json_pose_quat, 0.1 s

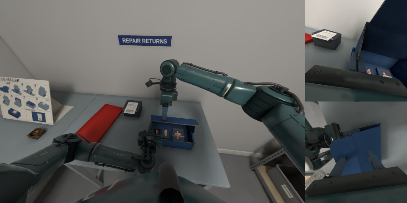R 460 -6 223, -18 2 -98, 98 -1 -18, 66. L 460 55 108, 99 1 -16, 2 -100 3, 2. Base. Head 7 40. Camera 113 10 580, 76 9 -65, 12 -99 0
{"right": {"position": [0.460, -0.006, 0.223], "rotation": [0.071, -0.709, -0.700, 0.055], "gripper": 0.066}, "left": {"position": [0.460, 0.055, 0.108], "rotation": [0.007, 0.763, 0.019, 0.646], "gripper": 0.002}, "base": [0.000, 0.000, 0.000], "head": [0.119, 0.701]}

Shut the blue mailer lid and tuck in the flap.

{"right": {"position": [0.453, -0.007, 0.200], "rotation": [0.070, -0.709, -0.699, 0.055]}, "left": {"position": [0.461, 0.055, 0.109], "rotation": [0.008, 0.765, 0.021, 0.643], "gripper": 0.003}}
